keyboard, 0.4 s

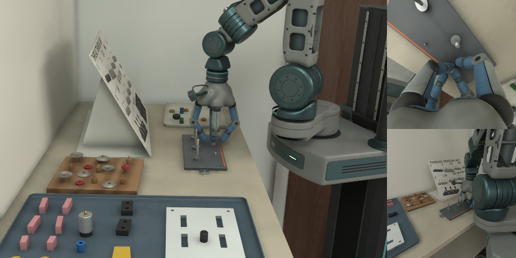R 75 469 1343, 0 100 0, -4 0 100, 0, tips 0 -6 156, 26 0 157, 0 10 157, -26 0 157. Base. Camera 504, 1 32 95, 100 -4 0

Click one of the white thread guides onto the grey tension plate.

> f8 thumb 0 -7 3 middle 0 1 1
